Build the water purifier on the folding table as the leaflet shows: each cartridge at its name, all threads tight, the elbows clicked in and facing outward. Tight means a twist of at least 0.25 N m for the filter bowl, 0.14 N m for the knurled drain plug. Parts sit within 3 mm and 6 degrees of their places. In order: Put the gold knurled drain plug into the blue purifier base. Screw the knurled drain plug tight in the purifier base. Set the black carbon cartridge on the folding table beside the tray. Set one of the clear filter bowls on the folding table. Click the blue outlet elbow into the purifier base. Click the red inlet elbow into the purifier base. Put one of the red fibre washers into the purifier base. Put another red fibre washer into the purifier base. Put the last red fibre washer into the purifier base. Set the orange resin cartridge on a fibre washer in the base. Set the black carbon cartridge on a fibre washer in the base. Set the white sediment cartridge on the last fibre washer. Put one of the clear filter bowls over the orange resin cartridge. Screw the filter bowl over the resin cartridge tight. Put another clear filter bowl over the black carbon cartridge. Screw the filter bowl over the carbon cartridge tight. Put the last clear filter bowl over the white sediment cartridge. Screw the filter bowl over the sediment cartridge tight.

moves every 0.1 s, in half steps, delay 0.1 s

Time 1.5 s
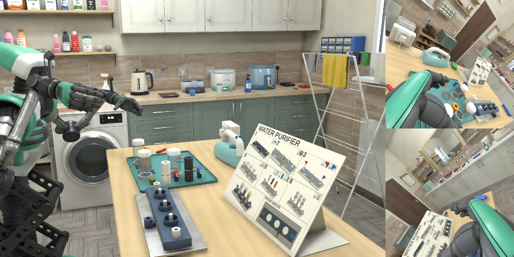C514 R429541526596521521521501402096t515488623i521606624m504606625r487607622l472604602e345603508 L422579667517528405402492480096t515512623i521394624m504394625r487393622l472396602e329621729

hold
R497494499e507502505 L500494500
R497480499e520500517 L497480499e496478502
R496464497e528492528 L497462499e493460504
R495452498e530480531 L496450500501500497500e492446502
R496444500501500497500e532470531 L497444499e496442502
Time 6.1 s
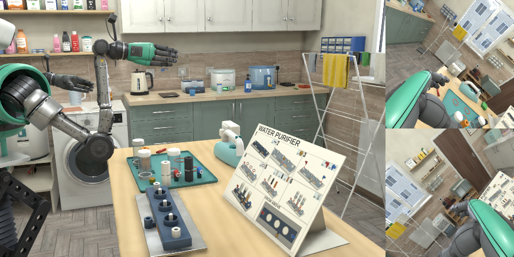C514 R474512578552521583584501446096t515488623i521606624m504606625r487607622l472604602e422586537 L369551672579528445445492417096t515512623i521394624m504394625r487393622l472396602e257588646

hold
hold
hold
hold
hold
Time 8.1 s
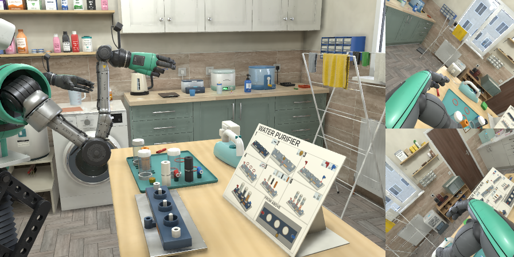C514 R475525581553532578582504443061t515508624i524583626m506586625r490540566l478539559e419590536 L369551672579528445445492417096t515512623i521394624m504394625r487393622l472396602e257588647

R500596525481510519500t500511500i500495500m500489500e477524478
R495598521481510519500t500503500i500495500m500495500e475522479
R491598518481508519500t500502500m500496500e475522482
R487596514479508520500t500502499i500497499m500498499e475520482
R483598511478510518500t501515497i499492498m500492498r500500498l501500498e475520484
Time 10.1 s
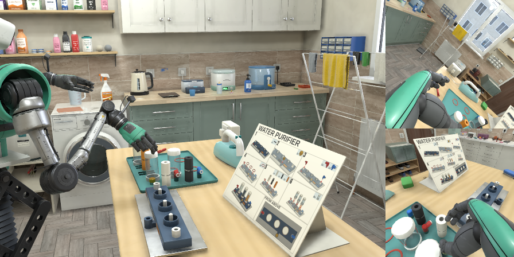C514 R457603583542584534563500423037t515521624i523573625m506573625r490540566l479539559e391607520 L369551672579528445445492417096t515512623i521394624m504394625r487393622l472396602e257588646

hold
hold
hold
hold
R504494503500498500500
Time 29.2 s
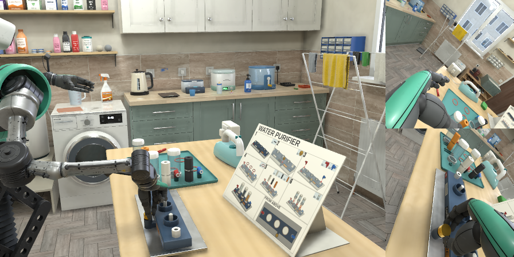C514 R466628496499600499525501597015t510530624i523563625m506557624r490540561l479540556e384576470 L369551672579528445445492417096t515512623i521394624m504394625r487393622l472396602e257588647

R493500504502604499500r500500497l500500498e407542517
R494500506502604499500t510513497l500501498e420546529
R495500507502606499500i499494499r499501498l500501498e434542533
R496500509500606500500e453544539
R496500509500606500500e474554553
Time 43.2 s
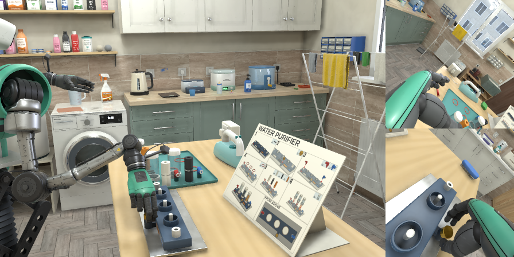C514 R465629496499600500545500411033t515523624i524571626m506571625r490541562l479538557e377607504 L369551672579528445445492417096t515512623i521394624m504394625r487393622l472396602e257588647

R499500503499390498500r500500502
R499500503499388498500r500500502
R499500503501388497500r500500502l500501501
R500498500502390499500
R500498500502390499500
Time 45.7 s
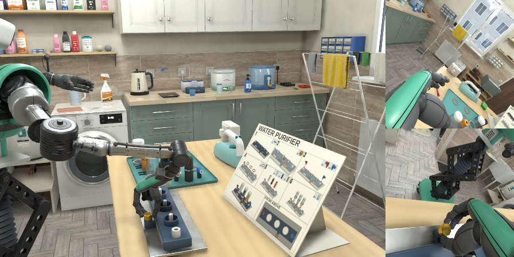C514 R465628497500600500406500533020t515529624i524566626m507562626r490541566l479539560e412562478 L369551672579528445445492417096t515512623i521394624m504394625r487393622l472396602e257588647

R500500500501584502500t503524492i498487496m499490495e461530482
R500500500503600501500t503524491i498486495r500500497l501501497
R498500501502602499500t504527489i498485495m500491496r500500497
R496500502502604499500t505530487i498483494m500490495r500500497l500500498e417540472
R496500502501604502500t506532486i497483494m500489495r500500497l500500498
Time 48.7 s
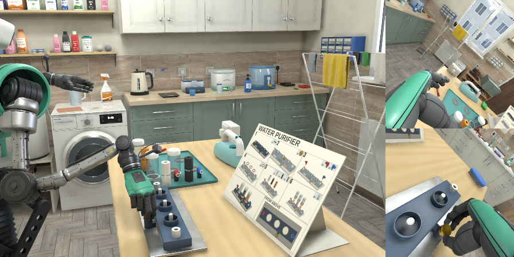C514 R464629496500600500548500412015t510531624i523563625m505559624r490543556l478542551e372605498 L369551672579528445445492417096t515512623i521394624m504394625r487393622l472396602e257588647

R507498501500548500500
R507498501500536500500
R509498500500526500500t518533485
R509498500500520500500e524498507
R509496500500518500500
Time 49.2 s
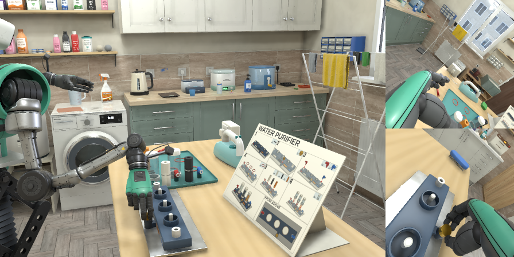C514 R464629496500600500516500401013t508532623i523562625m505558624r490543556l478542551e380607506 L369551672579528445445492417096t515512623i521394624m504394625r487393622l472396602e257588647

R502502499500498500500t520533485
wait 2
Rt519533485i497481493m500493497
hold
Rt515529488i497484494m500494498
R506500499t508512497i498493498m500498499
Rt500499500i499500500m500501500
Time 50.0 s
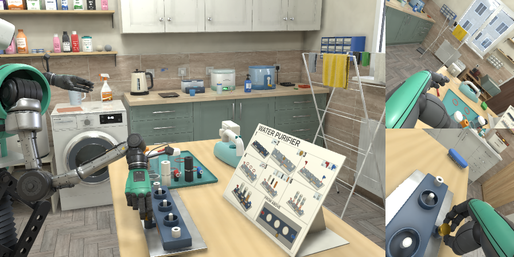C514 R463629496500600500515500401012t510533623i524563625m505556623r490543556l478542551e380607505 L369551672579528445445492417096t515512623i521394624m504394625r487393622l472396602e257588647

R506498499t500499500i500501500m500502500
Rt501499500i500502500m500502500
Rt502499500i500502500m500503500
Rt502496500i500504500m500505500r500500501
Rt505491500i500508500m501512501r500499502l500500503
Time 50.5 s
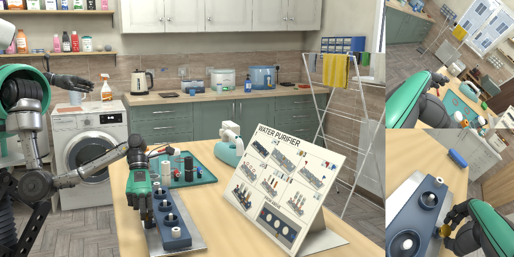C514 R464629496500600500515500401020t508529624i524566625m505560624r490543556l478542551e381607505 L369551672579528445445492417096t515512623i521394624m504394625r487393622l472396602e257588647

Rt507491500i500506500r500498506l501498505
Rt505495501i500502500r500499504l500499503
Rt502500501l500498504
R500490500r500498503l500499504
R501480502t500499500i500503500m500503501r500498503l501499503
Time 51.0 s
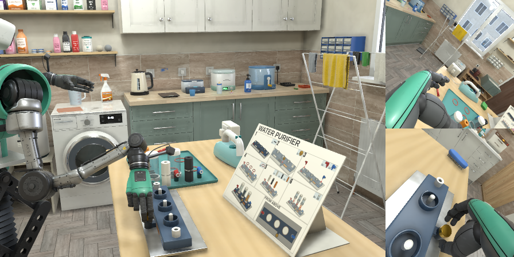C514 R464628496500600500515500401036t515521625i524571625m506571625r490541561l478540557e381607505 L369551672579528445445492417096t515512623i521394624m504394625r487393622l472396602e257588647

R505468513502498495500t500495500i500506500m500506501r500499503
R508460528503492489500l501500501
R512460548509486482500r500501502
R516468564510482476500
R519474574512480471500
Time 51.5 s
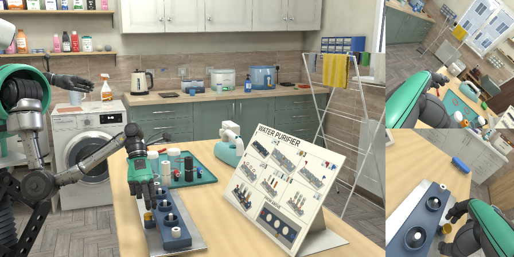C514 R467620504509599505522502402046t515516625i524577625m506577626r490540565l479539560e382607507 L369551672579528445445492417096t515512623i521394624m504394625r487393622l472396602e257588647

R520474576512480471500
R522474575512478471500e483508516
R522476575512478471500e483506511
R522476576512478471500e486504508
R523476578512478471500e490500498
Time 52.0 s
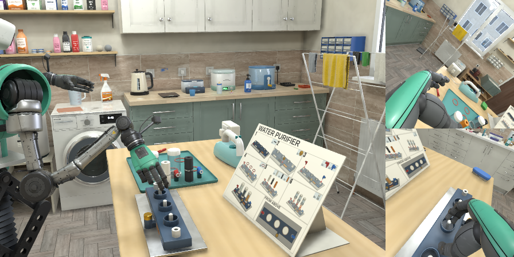C514 R473613524532593518541504409046t515516625i524577625m506577626r490540566l479539560e378609511 L369551672579528445445492417096t515512623i521394624m504394625r487393622l472396602e257588647

R524478584513476473500e496500497
R527478590514474475500e504502507
R531480592512474480500e513502516
R532482594511474483500e521500518
R533484596509472486500e528498519
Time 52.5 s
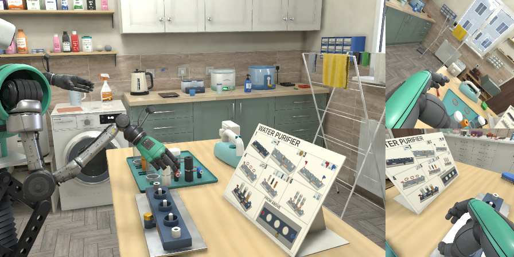C514 R481607548545582536561502420046t515516625i524577625m506577626r490540566l479539560e379610513 L369551672579528445445492417096t515512623i521394624m504394625r487393622l472396602e257588647

R533488596508472489500e534496521
R535488595507472492500
R535490595506472494500
R535492595504472495500
R536492594503472496500
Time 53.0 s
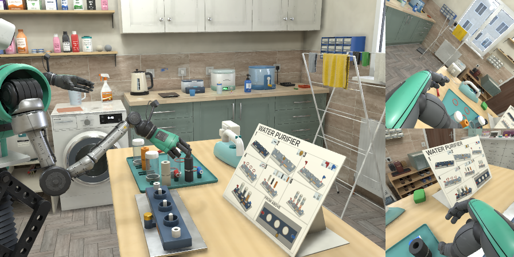C514 R490604574540575552578501438046t515516625i524577625m506577626r490540566l479539560e388608520 L369551672579528445445492417096t515512623i521394624m504394625r487393622l472396602e257588647

R532496582503476496500e544486524
R526502566504480498500
R514512540504488498500
R506518515
R501514502
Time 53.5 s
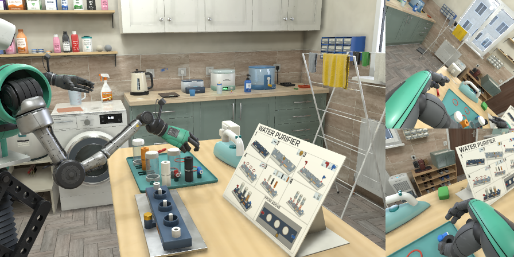C514 R495605591532573560588500452046t515516625i524577625m506577626r490540566l479539560e397606526 L369551672579528445445492417096t515512623i521394624m504394625r487393622l472396602e257588647

R501506497
hold
hold
R498506501
R496516500
R494530501
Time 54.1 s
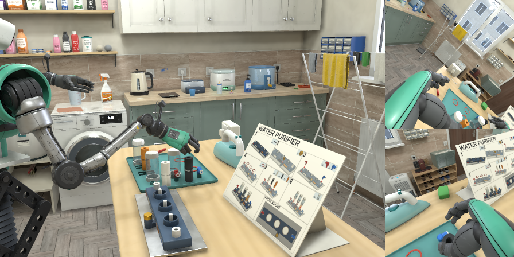C514 R495607591532573560588500452046t515516625i524577625m506577626r490540566l479539560e396606526 L369551672579528445445492417096t515512623i521394624m504394625r487393622l472396602e257588647

R494542501
R494546501
R497542499t500504500i500497500m500497500
R500532500t500506500i500495500m500494500
R500520500t500506500i500495500
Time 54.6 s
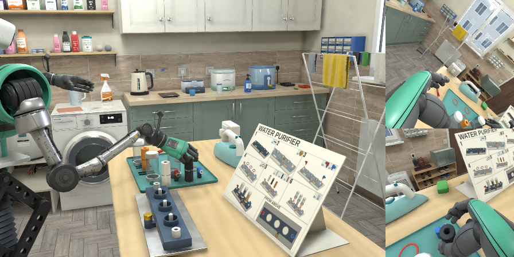C514 R494617591532573560588500452045t515517625i524577625m506577626r490540566l479539560e392608525 L369551672579528445445492417096t515512623i521394624m504394625r487393622l472396602e257588647

R500510500t500505500i500495500m500494500
Rt500505500i500495500m500494500
R500500500t500500499i500495500m500494500
Ri500495500m500500499
Rt500508498i499498499m500497498
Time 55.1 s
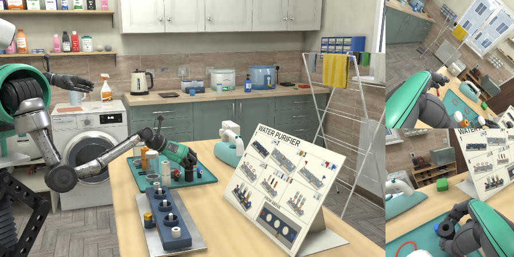C514 R494619591532573560588500452032t515522625i524569626m506569626r490540566l479539560e391608525 L369551672579528445445492417096t515512623i521394624m504394625r487393622l472396602e257588647

Rt501517497i499497499m500494498r500500497l500500498
hold
R500490500t501513498i499495499m500493498r500500497l501500497
R499480498r500500497e511496494
R503462494r500500497l501501497
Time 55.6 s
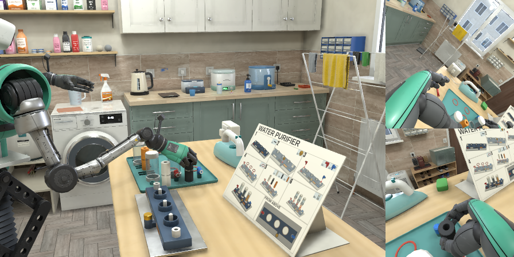C514 R494619591532573560588500452030t515525624i524569625m506569626r490540563l479539557e391608525 L369551672579528445445492417096t515512623i521394624m504394625r487393622l472396602e257588647

R508452485r500500497
R523458458t501514497i499493498m500491497r500500497l500500498
R538478430t501515496r500501497l500500498
R546494417t501517495i499492498m500490496l500500498
R549502417l500501498
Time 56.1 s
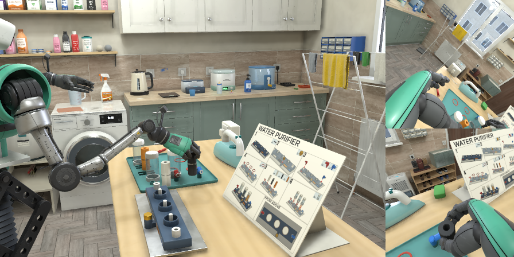C514 R499610583532573560588500452029t515524624i523568625m506569626r490540558l479540553e395606521 L369551672579528445445492417096t515512623i521394624m504394625r487393622l472396602e257588647

R541510428r499501499e512484462
R532514445m499491497l500501499
R520518465
R510524481r500502499l500501499
R502528492
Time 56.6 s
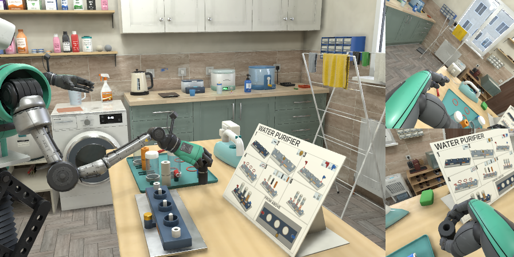C514 R508613567532573560588501453029t515525624i523568625m506569625r490541557l478541551e398603513 L369551672579528445445492417096t515512623i521394624m504394625r487393622l472396602e257588646

R501528497
R499526498
R500520500
R500512500
R500506500t501513497i500494499m500493498
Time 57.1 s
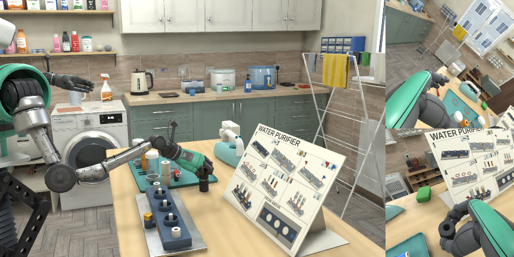C514 R509620565532573560588500452029t515525624i523568625m506569625r490543556l478542551e396604513 L369551672579528445445492417096t515512623i521394624m504394625r487393622l472396602e257588647

Rt500504499i500498499m500498499
R498504501t500499500i500501500m500501500
Rm500501500
Rt499499500i500502500m500502500
Rt499498500i500502500m500502500
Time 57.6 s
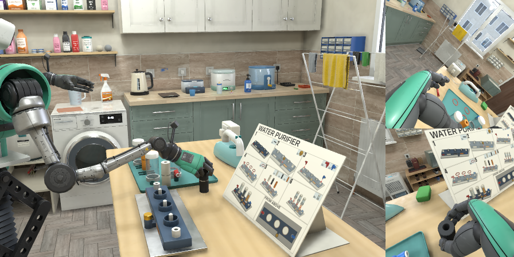C514 R509621566532573560588500452032t516523624i524570625m506570625r490543556l478542551e396604513 L369551672579528445445492417096t515512623i521394624m504394625r487393622l472396602e257588646

Rt499494500i500506500m500506500r500499501l500499501
Rt500492500i500509500m500508500r500500503
Ri500507500r500499504l501498505
Rr500497504l501499503
R500498500r500498505l501499506
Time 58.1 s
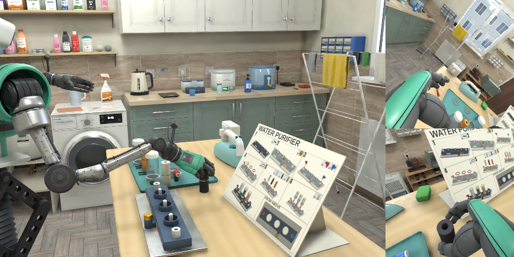C514 R509621566532573560588500452048t515515624i524579625m506579625r490542559l478540553e396604513 L369551672579528445445492417096t515512623i521394624m504394625r487393622l472396602e257588646

R500496500m501501500r500500504
Rr500500504l500499504
hold
Rl500500501
Rr500500501
R500498500
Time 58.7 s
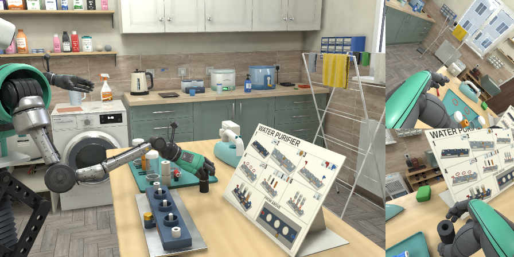C514 R509621566532573560588500452051t515514624i524579625m507580625r490540566l478539560e396604513 L369551672579528445445492417096t515512623i521394624m504394625r487393622l472396602e257588647

R499490498
R499476498
R500456500
R497438506500498500500t500497500i500503500m500503500
R482434525498494501500t500492500i500508500m500508500
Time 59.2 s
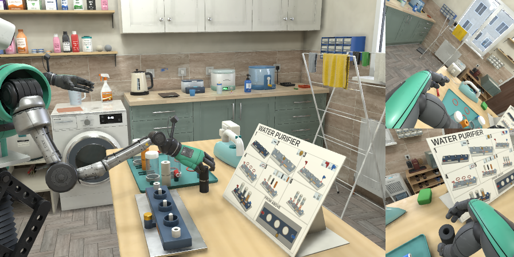C514 R509614566532573560588500452051t515514624i524580625m507580625r490540566l478539560e397604513 L369551672579528445445492417096t515512623i521394624m504394625r487393622l472396602e257588647

R463442549496490502500e514494501
R448458568495486503500e510498506
R442472578495484503500e507502512
R441482581495484503500e503502519
R439486582495482503500e502502521
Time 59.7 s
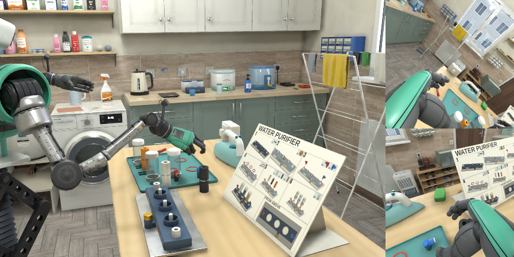C514 R497603581525576560592500462066t515506624i524587625m507588625r490540566l478539560e400603515 L369551672579528445445492417096t515512623i521394624m504394625r487393622l472396602e257588647

R439490582496482502500e502502521
R440498579496484502500
R449504570496486502500
R459510556496488502500
R477516533498492501500
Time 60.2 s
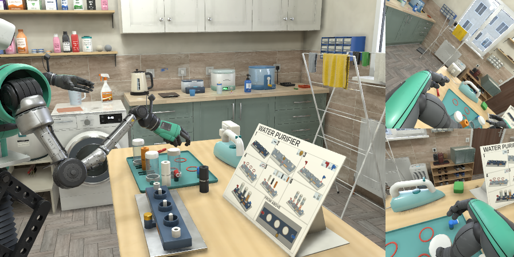C514 R482602601516579560597500475066t515506624i524587625m507588625r490540566l478539560e400604521 L369551672579528445445492417096t515512623i521394624m504394625r487393622l472396602e257588647

R490520512
R498514501
hold
R502500499
hold
hold
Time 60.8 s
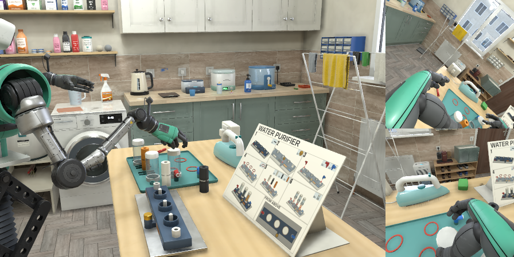C514 R480605604514579560597500477066t515506624i524587625m507588625r490540566l478539560e399604522 L369551672579528445445492417096t515512623i521394624m504394625r487393622l472396602e257588647

hold
R497506499
R495516498
R495530498
R496538500t500504500i500496500m500497500
R496532500t500507500i500494500m500495500
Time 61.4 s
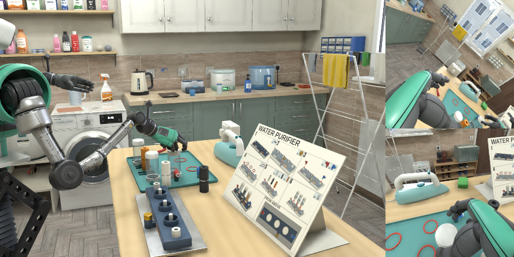C514 R479610603514579560597500477066t515506624i524587625m507588625r490540566l478539560e397605521 L369551672579528445445492417096t515512623i521394624m504394625r487393622l472396602e257588647

R498520501m500495500
R500512500t500505500i500495500m500495500
R500506500t500504500i500495500m500495500
Rt500504500i500495500m500495500
Rt500499500i499500500m500498500
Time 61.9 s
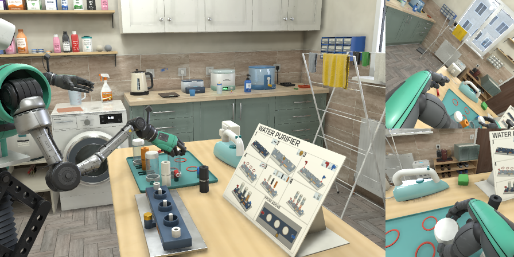C514 R479614604514579560597500477051t515513624i524579625m507580625r490540566l478539560e395606521 L369551672579528445445492417096t515512623i521394624m504394625r487393622l472396602e257588647

Rt500507499i499497500m500497499r500500499l500500499
Rt501515498i499493499m499494498r500500497l501500497
Rt501521497i499490499m499491498
R499490498r500500497l501501497
R499476498t501521497i499489499m500489498r500500497l501500497
R500450500r500500497l500500498e522490502
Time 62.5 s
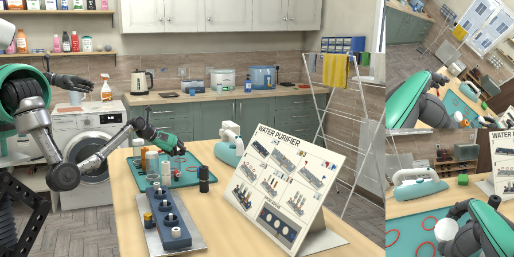C514 R479613603514579560597501477049t515515624i523579625m506579625r490540562l479540556e395606521 L369551672579528445445492417096t515512623i521394624m504394625r487393622l472396602e257588647

R500430500r500500497l500500498
R500408500
R499396498m500490498r500501497l500501498
R500390496
R503394489
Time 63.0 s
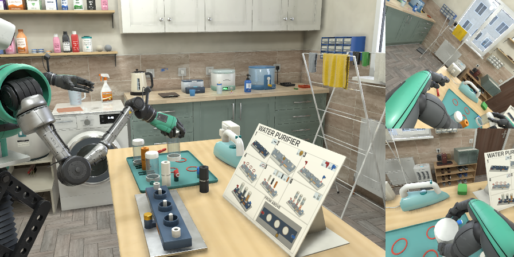C514 R479592603514579560597500477048t515515624i524578625m506579625r490541558l479540553e402603524 L369551672579528445445492417096t515512623i521394624m504394625r487393622l472396602e257588647

R513404468500504500500t501521496r499501499l500501499e550466512
R523420445500508500500
R534452423500512500500
R540482409500514500500r500501499l500501499
R543504402500514500500
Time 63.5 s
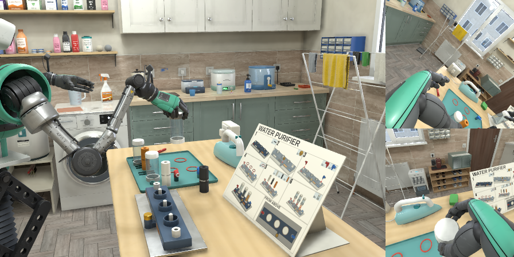C514 R485573591518579559596500470048t515515624i524578626m506579625r490542557l478541552e413596526 L369551672579528445445492417096t515512623i521394624m504394625r487393622l472396602e257588647

R543510402500514500500
R543514402500516500500
R541514403499516498500
R541518403497514499500e487502466
R541520403498514501500e489500470
